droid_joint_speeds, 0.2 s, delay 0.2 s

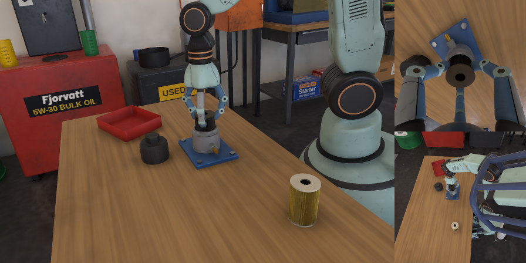R joints 32 -5 124 7 52 -154, 278 -175 104, 0 0 -100, -47 88 0, 47, tips 0 -31 145, 27 16 145, -28 16 145. Torso joints 182. Base. Camera 575 506 427, -33 -83 -44, -91 41 -8

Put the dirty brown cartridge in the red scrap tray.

[0.07, -0.19, -0.35, -0.02, 0.53, 0.15, 0.78, 0.000, 0.000, 0.000, 0.000, 0.000, 0.000, 0.000, 0.000, 0.000, 0.000, 0.000, 0.000, 0.00]
